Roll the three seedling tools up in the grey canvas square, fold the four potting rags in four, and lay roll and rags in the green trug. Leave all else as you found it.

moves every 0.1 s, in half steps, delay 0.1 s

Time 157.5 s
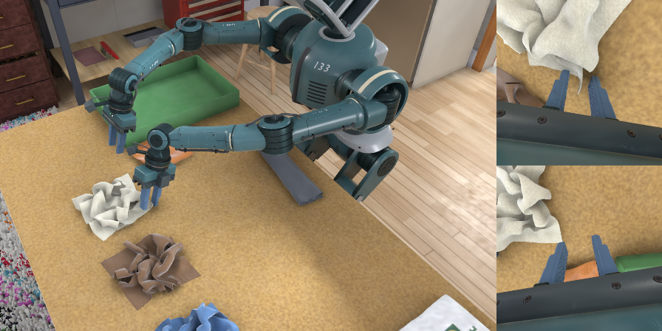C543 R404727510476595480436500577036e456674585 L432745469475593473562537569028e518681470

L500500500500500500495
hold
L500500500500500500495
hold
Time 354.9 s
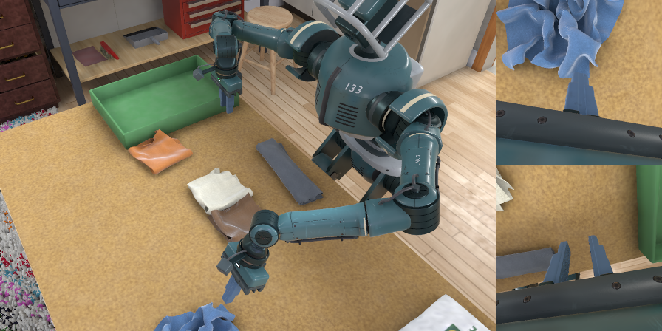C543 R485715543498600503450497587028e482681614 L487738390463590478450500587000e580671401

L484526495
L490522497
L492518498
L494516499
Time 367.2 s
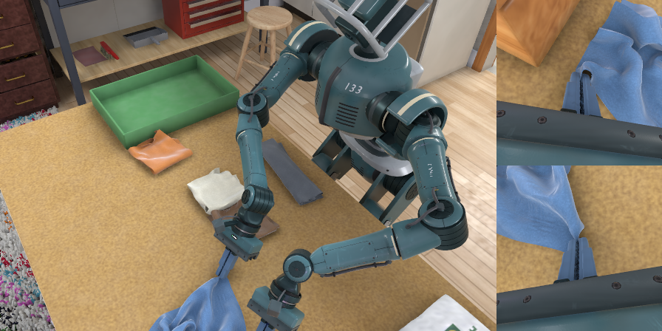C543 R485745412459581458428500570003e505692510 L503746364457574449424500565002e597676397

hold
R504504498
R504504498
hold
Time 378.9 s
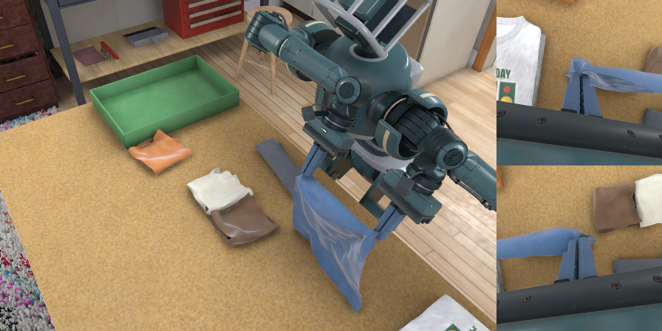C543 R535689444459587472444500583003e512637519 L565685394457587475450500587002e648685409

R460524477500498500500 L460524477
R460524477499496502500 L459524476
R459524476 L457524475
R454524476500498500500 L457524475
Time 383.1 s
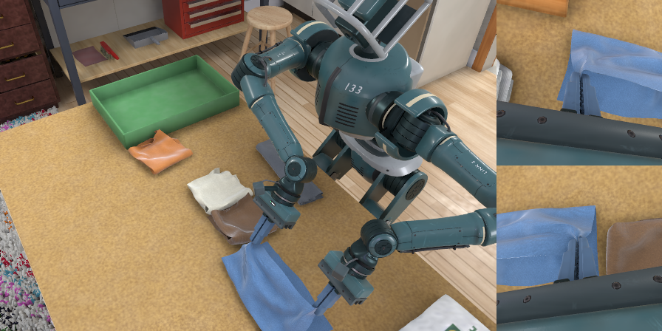C543 R507732428450579464442500581003e504664511 L539731379447579469450500587002e644681406

R515524511497504505500e492538498 L517526510498500508500
R513522510497504505500e491540499 L517528510497500505500
R512520507496502507500 L516526509497500505500
R507512504 L509516505
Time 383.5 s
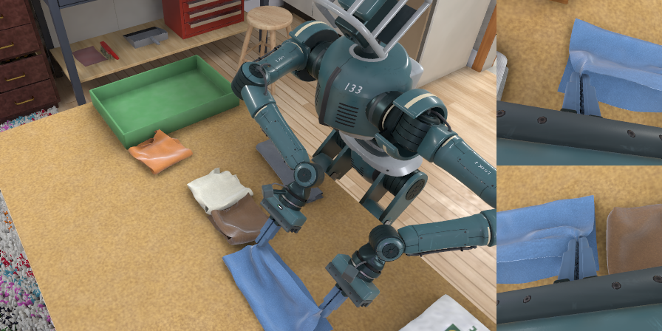C543 R510737429446576464444500583003e503670511 L542737381443576468450500587002e648683409

R502504501 L503506502499500502500
hold
L500500500
hold
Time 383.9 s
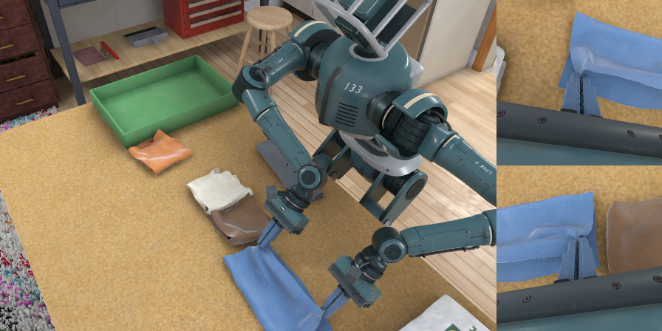C543 R511738430445574463444500583003e504671510 L544739382442574467450500587002e649684410

R503504502 L504504500
R509508505499500502500e496512502 L508508502499500502500
R512510507e498518499 L512512503
R512510507499502502500e497522501 L514514504499498502500
R510506506 L510510503
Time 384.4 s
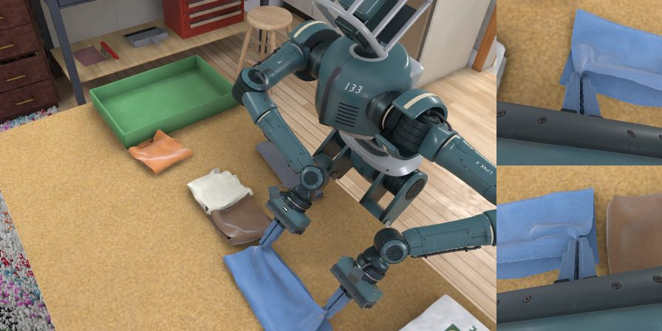C543 R513740431444574462444500583003e503674510 L545741382441574467450500587002e651685411

R504504505499500502500 L504504500
hold
hold
R498500499500500500532 L501500498500500500532
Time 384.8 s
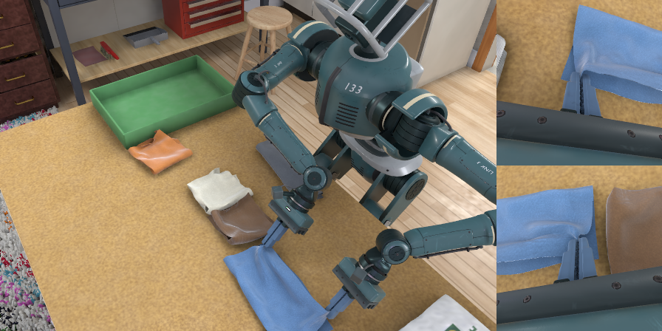C543 R514741432443573462444500583003e503675510 L546742383441573466450500587002e652685411

hold
R500500500501500498500 L502500501
R502500501 L501500503501500498500
R502500501501500498500
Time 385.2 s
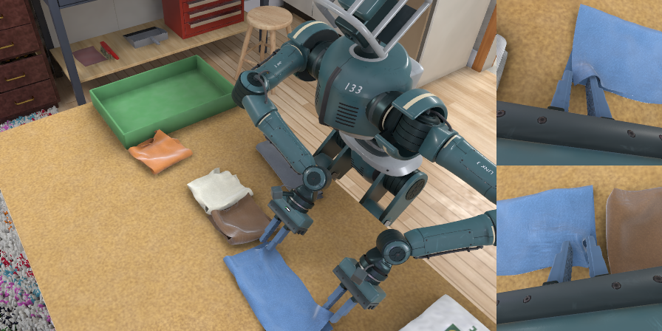C543 R513741431444573462444500583025e503675510 L547742382441573466450500587025e652685412

L500500500
R502498501501500498500 L502500501501500498500
R503496502503500495500 L503498502503500495500
R507494504504500493500 L507496504504500493500
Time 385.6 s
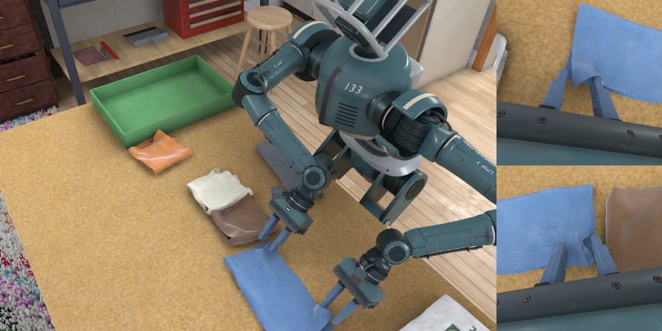C543 R514741432445574462444500583035e503675510 L547742383442574466450500586034e652685412

R510492506504500493500 L510492506504500493500
R511490509507500492500 L512490507504500493500
R513488510508502491500 L510488506506500490500
R513486510507502488500 L510486506507502488500
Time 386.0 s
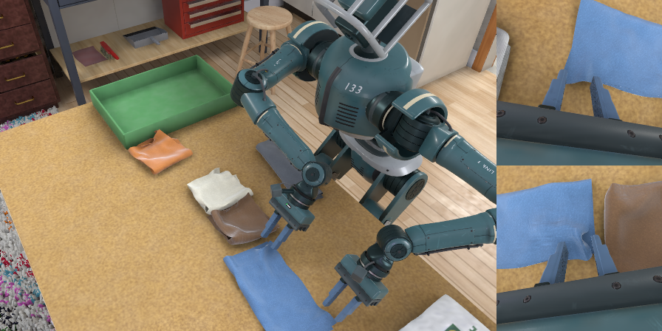C543 R516739433449579466444500583035e502674511 L549740384447579469450500586034e652685412

R512482512508502486500 L511482504508502486500
R510476515510500487500 L513478505508500486500
R510470515510500487500 L513474505508500486500
R511470513507502488500 L511474504507500488500
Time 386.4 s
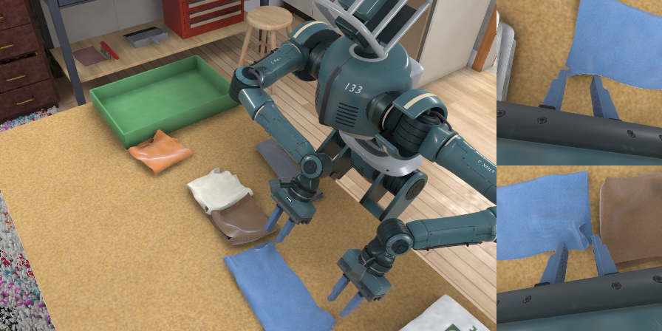C543 R518734436457586472445500583035e500672513 L552736385455586475450500587034e651684411

R507482508504502493500 L506484501
L503494499502500497500
hold
R500500500
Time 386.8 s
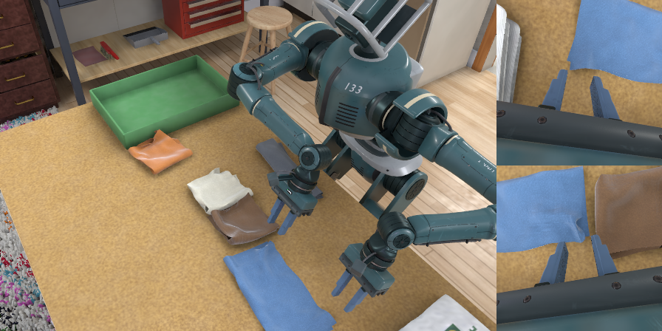C543 R520731438461588474445500584035e499671513 L553733385459588477450499587034e650684410

R501498503500498500540 L498500499498500499503
R501490522506492497540 L490500494500500496500
R502482540510486494540 L481500489505500491500
R502478548513482494540 L477498484506500490500
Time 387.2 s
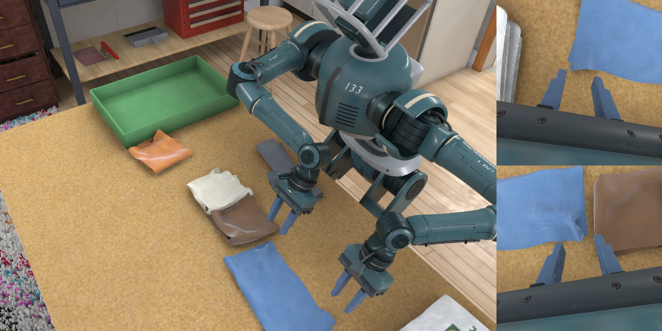C543 R520729441463590475442498582051e496669516 L552733385461590478450500587037e646682408

R502478548516480493534 L479498485507500488500
R502478548516482493500 L480500486507500488500
R504482549513482494500 L480500486506500490500
R504484549513482494500 L482500487506500490500
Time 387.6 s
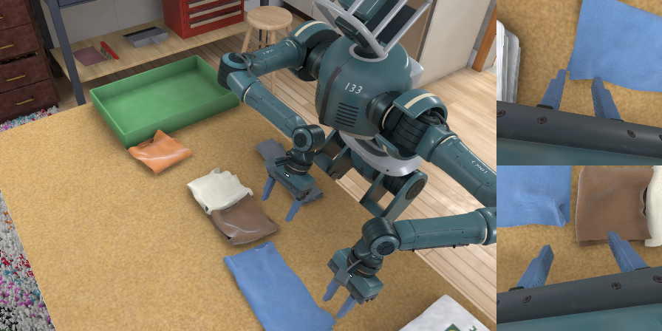C543 R520725450470593480432494573083e492667521 L547732382468593482450500587037e639679404

R504484549516482493500 L484500488506500490500
R504486549516482493500 L485502489505500487500
R504492549513480494500 L484500491506500490500
R505494547510476494500 L486500492505500491500
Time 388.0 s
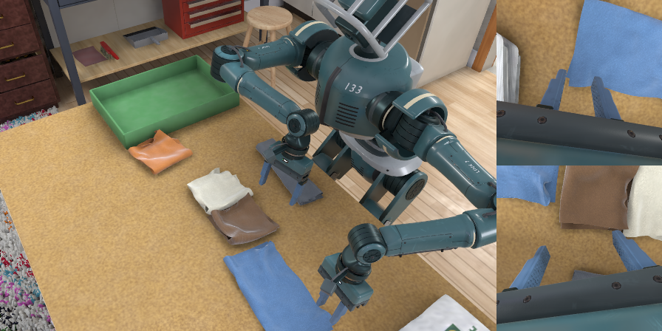C543 R521722461477596486422490562090e487665528 L544733379477596487450500587037e631676401

R506494545509470496500 L486500492504500493500
R506496545507468495500 L488502493504500493500
R506496545507468495500 L488502493505500496500
R506496545507466495500 L488504493505500496500e473486496
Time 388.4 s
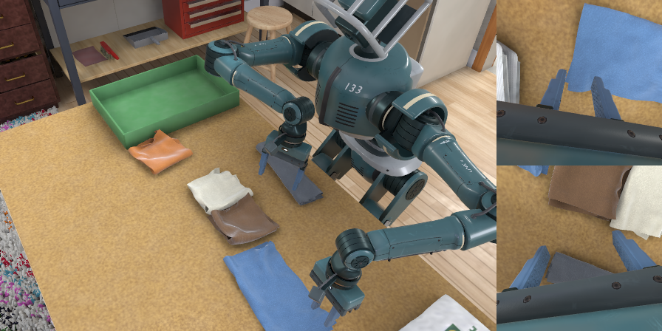C543 R522720472484598488409490541090e481665537 L540733377483598491450499587037e623673398

R506496545506466497500 L489504491503500495500
R506496545506468497500 L487502490503500495500
R507496543509468496500 L488506493506500494500
R507498543509468496500 L490506494506500494500
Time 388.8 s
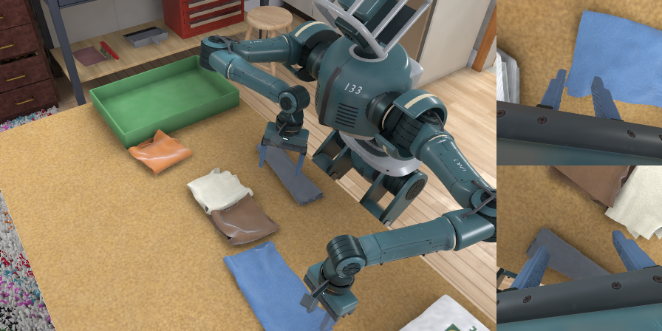C543 R524719481488599489402490519090e479666542 L538734376486599493450499587037e619671398

R506498545506468497500 L491506492503500495500
R508496546506468497500 L491506495503500495500
R506496545507466495500 L491508495503500495500
R507498543507466495500 L491510495506500494500
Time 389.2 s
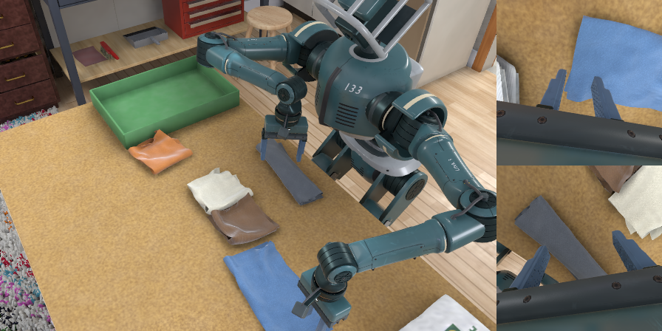C543 R525718492493599492401493491090e475667550 L535735375491600497450498587037e612671397

R509500544507468495500 L493510496506500494500
R509500544507468495500 L495508497503500495500
R509498544506468497500 L496510495503500495500
R509498544508468498500 L496512495504500493500
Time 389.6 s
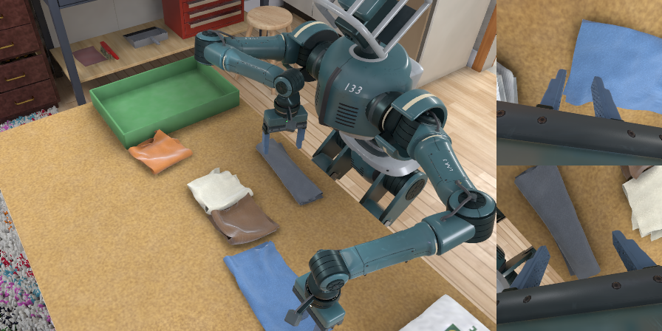C543 R527718500498600496405497469090e474669555 L534737374494600501450497587037e608671397

R508500542508470498500 L497510498505502496500
R505500526504480498500
L500502500501500498500
hold
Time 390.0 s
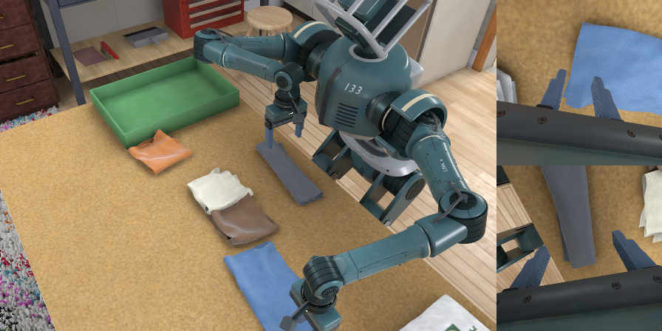C543 R528718509500600499413499450090e473670559 L533739373497600503450496587037e605671397

hold
hold
hold
L497514501
L496528502
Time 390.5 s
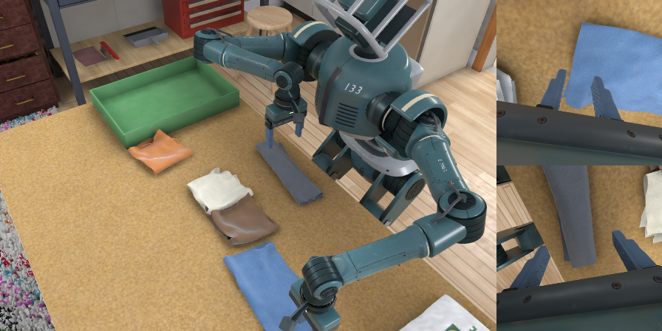C543 R528718509500600500413500450090e473670559 L533739373498600504450496587037e604671397

L498532503
L498526503
L499520502
L498514499
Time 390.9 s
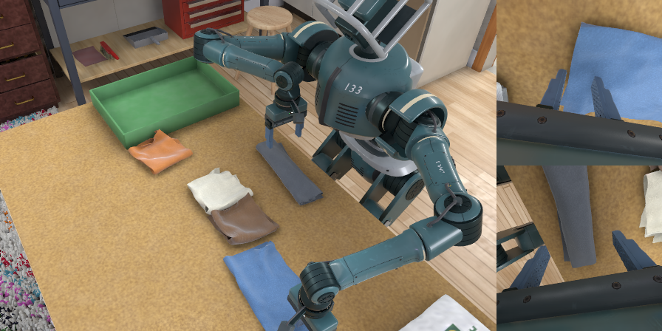C543 R528718509500600500413500450090e473670559 L533746374498600504450496587037e603673397

L500510500
L500506500
hold
L500502500
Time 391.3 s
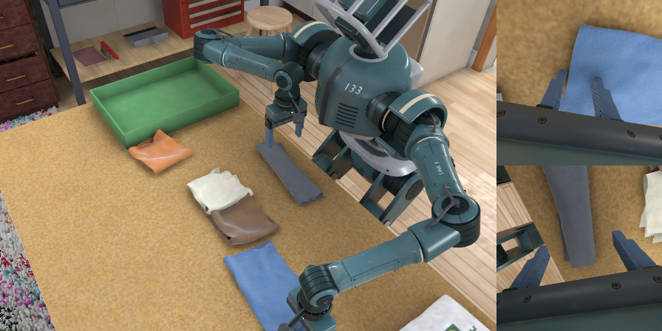C543 R528718509500600500413500450090e473670559 L533747374498600504450496587037e603674397

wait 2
L500504500500500500497
L499504502
L499504502500500500497
L499504502
L499504502500500500497
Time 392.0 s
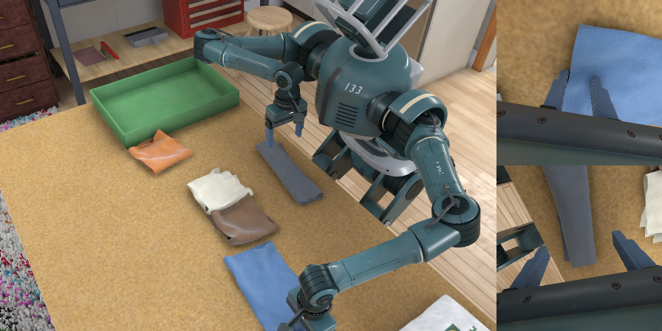C543 R528718509500600500413500450090e473670559 L532747374498600503450496587032e603674397

hold
L499504502500500500497
hold
L499504502500500500497
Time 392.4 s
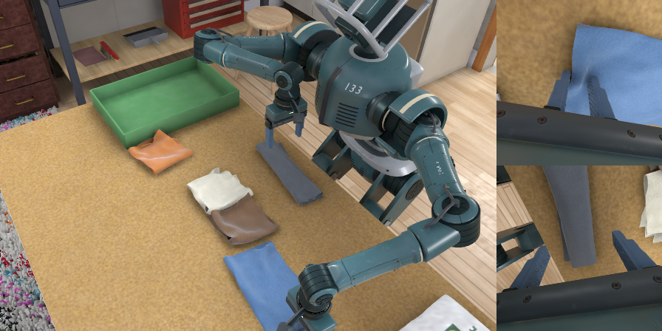C543 R528718509500600500413500450090e473670559 L532747375498600504450496587026e603674397

hold
L499504502498500499497
hold
L500504504501500498497
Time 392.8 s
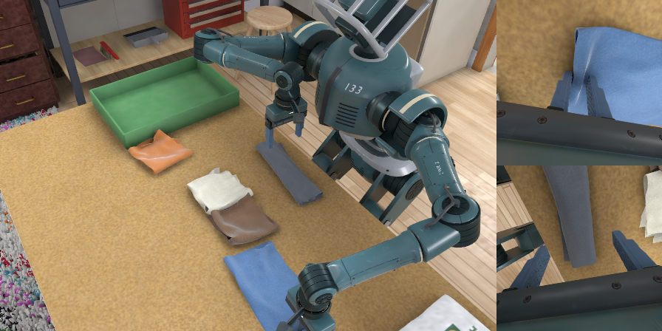C543 R528718509500600500413500450090e473670559 L532747375498600503450496587021e603674397

hold
L498504503500500500497
hold
L500504504500500500497
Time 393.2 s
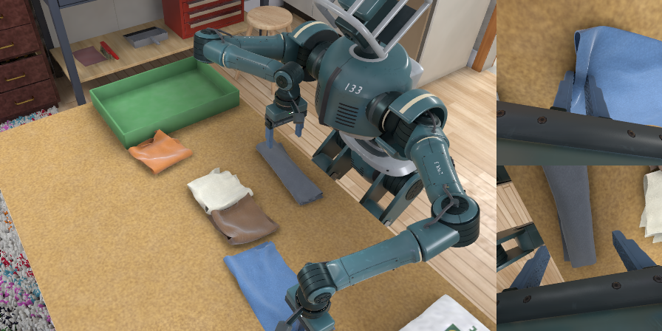C543 R528718509500600500413500450090e473670559 L532747375498600503450496587017e603674397

hold
L500504504501500498497
hold
L498504503502500501497
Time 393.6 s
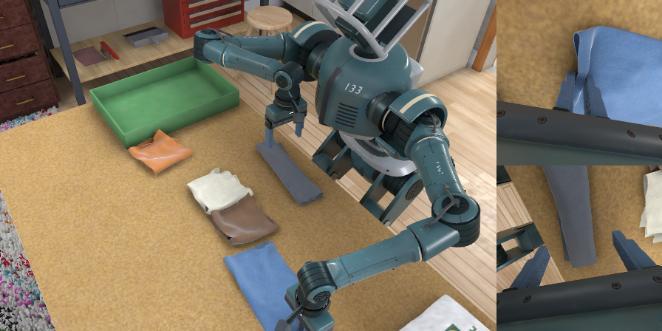C543 R528718509500600500413500450090e473670559 L532747376498600503450497587013e603674397

hold
hold
hold
L501504503501500498497
hold
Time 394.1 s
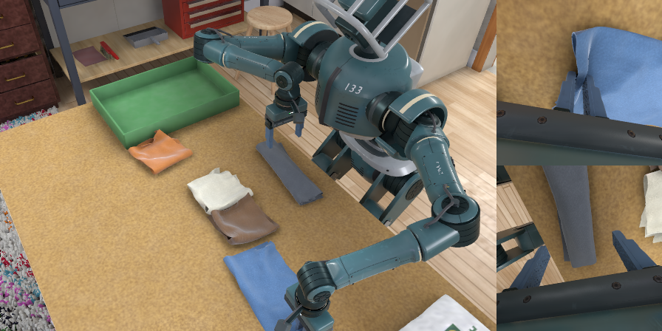C543 R528718509500600500413500450090e473670559 L531747376498600503450496587012e603674397

L501504503500500500497
hold
L501506503
L501506503
L501506503501500498497
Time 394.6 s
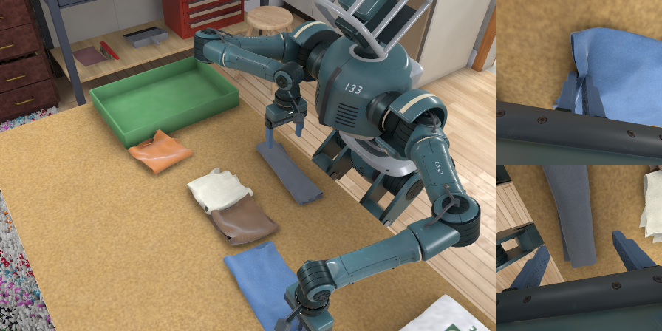C543 R528718509500600500413500450090e473670559 L531747376497600503450496587010e603674397

L501504503
L503506502501500498497
hold
hold
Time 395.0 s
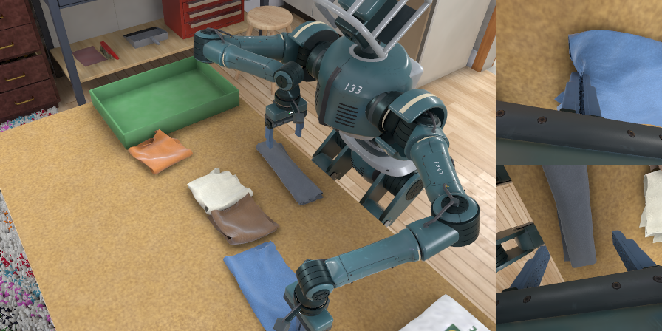C543 R528718509500600500413500450090e473670559 L531747376498600503450496587003e602673397

L502502501
L501486503499500497500
L499468506498500496506
L495456509497500498500
L493454512495500497500
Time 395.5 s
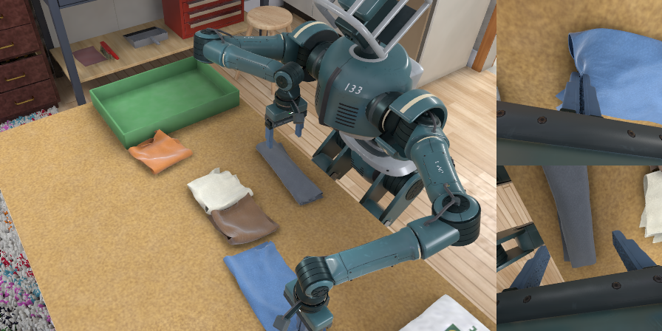C543 R528718509500600500413500450090e473670559 L531742377499600502450498587003e603671397

L491456516493500496500
L487454522493500496500
L484454528493500496500e488474505
L484460528493500496500e485472505
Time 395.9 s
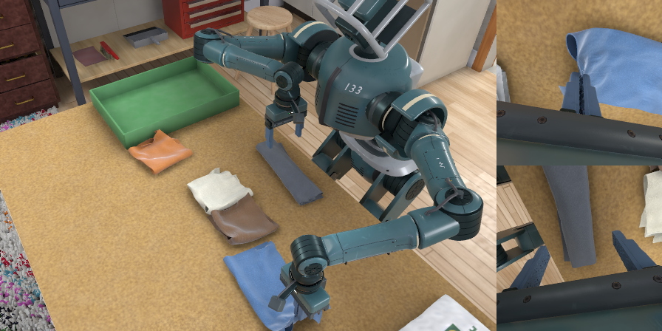C543 R528718509500600500413500450090e473670559 L529733380501600497450503587003e602668397

L490476517
R500502500 L497492505499500497500
L500500500
hold
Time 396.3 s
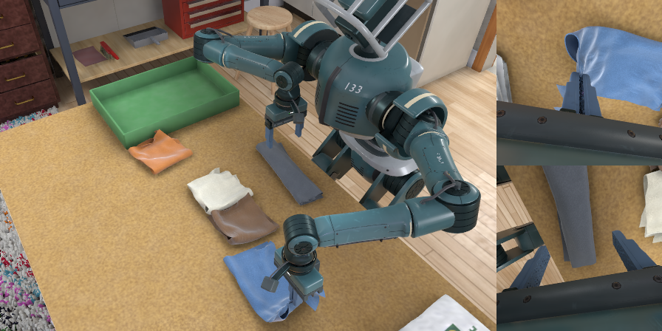C543 R528718509500600500413500450090e473670559 L527728384504600494450507586003e599665398

hold
hold
hold
hold
